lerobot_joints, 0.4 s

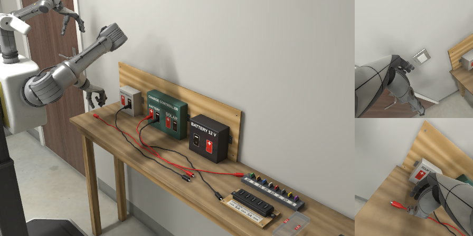R joints 113 21 -105 114 -117 73 -47, 479 55 949, 4 5 -100, 99 -13 3, 25, tips 15 30 134, 25 71 135, 7 71 135, -11 43 71. L joints 69 87 -29 125 88 -93 55, 552 353 1277, 0 0 -100, -100 0 0, 104, tips 9 10 133, 25 -112 135, 6 -113 135, -11 -113 131. Torso joints 726. Base. Camera -543 -1644 1859, 62 64 -45, 73 -69 1
{"right_j1.pos": 112.6, "right_j2.pos": 21.2, "right_j3.pos": -104.9, "right_j4.pos": 114.2, "right_j5.pos": -117.1, "right_j6.pos": 73.0, "right_j7.pos": -46.8, "right_grip.pos": 24, "right_thumb_x.pos": 15.2, "right_thumb_y.pos": 29.9, "right_thumb_z.pos": 134.1, "right_index_x.pos": 25.4, "right_index_y.pos": 71.2, "right_index_z.pos": 135.3, "right_middle_x.pos": 6.5, "right_middle_y.pos": 71.5, "right_middle_z.pos": 135.4, "right_ring_x.pos": -10.7, "right_ring_y.pos": 43.3, "right_ring_z.pos": 71.1, "left_j1.pos": 69.4, "left_j2.pos": 87.3, "left_j3.pos": -28.7, "left_j4.pos": 124.5, "left_j5.pos": 87.8, "left_j6.pos": -93.2, "left_j7.pos": 55.1, "left_grip.pos": 100, "left_thumb_x.pos": 8.8, "left_thumb_y.pos": 9.9, "left_thumb_z.pos": 133.1, "left_index_x.pos": 24.9, "left_index_y.pos": -112.5, "left_index_z.pos": 134.8, "left_middle_x.pos": 6.5, "left_middle_y.pos": -112.6, "left_middle_z.pos": 135.3, "left_ring_x.pos": -11.4, "left_ring_y.pos": -113.3, "left_ring_z.pos": 131.3, "t1.pos": 726.4, "forward.pos": 0.0, "left.pos": 0.0, "turn_left.pos": 0.0}

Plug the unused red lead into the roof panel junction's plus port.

{"right_j1.pos": 109.8, "right_j2.pos": 18.9, "right_j3.pos": -107.8, "right_j4.pos": 112.6, "right_j5.pos": -122.4, "right_j6.pos": 70.3, "right_j7.pos": -46.7, "right_grip.pos": 24, "right_thumb_x.pos": 15.1, "right_thumb_y.pos": 30.2, "right_thumb_z.pos": 133.8, "right_index_x.pos": 25.4, "right_index_y.pos": 71.1, "right_index_z.pos": 135.3, "right_middle_x.pos": 7.2, "right_middle_y.pos": 71.1, "right_middle_z.pos": 135.0, "right_ring_x.pos": -10.8, "right_ring_y.pos": 44.0, "right_ring_z.pos": 70.6, "left_j1.pos": 69.4, "left_j2.pos": 87.3, "left_j3.pos": -28.7, "left_j4.pos": 124.6, "left_j5.pos": 87.9, "left_j6.pos": -93.2, "left_j7.pos": 55.1, "left_grip.pos": 100, "left_thumb_x.pos": 8.8, "left_thumb_y.pos": 9.9, "left_thumb_z.pos": 133.1, "left_index_x.pos": 24.9, "left_index_y.pos": -112.5, "left_index_z.pos": 134.8, "left_middle_x.pos": 6.5, "left_middle_y.pos": -112.6, "left_middle_z.pos": 135.3, "left_ring_x.pos": -11.4, "left_ring_y.pos": -113.3, "left_ring_z.pos": 131.3, "t1.pos": 726.3, "forward.pos": 0.0, "left.pos": 0.0, "turn_left.pos": 0.0}
